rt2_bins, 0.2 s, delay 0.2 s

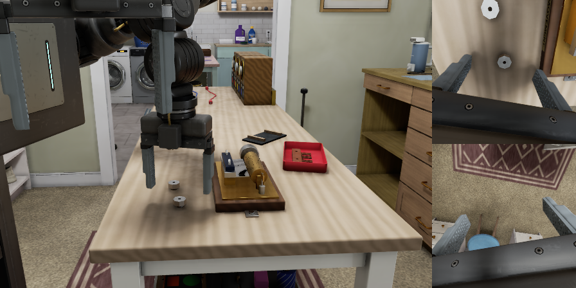R 500 -292 240, 0 0 -100, 71 71 0, 110. L 448 -8 44, -1 1 -100, 100 8 -1, 93. Camera 700 -572 307, -29 91 -30, 95 31 0

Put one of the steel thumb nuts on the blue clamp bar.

0 128 128 128 128 128 128 0 128 127 120 129 128 128 133
